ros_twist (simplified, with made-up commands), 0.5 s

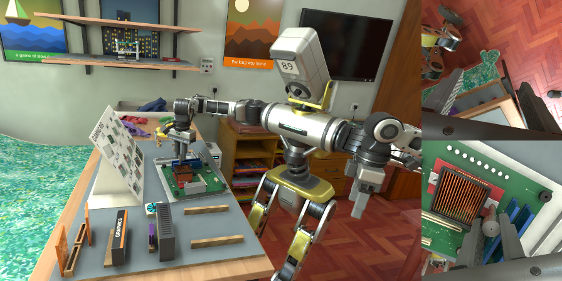R 385 -320 122, 0 0 -100, 31 -95 0, 20. L 290 300 208, 0 0 -100, 92 38 0, 71. Base. Camera 937 411 558, -65 -66 -36, -73 68 8

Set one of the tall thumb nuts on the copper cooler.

right_twist: {linear: {x: -0.003, y: 0.000, z: -0.013}, angular: {x: 0.00, y: 0.00, z: 0.00}}
right_gripper: {position: 0.000}
left_twist: {linear: {x: 0.000, y: 0.000, z: 0.000}, angular: {x: 0.00, y: 0.00, z: 0.00}}
left_gripper: {position: 0.071}
cmd_vel: {linear: {x: 0.000, y: 0.000}, angular: {z: 0.000}}
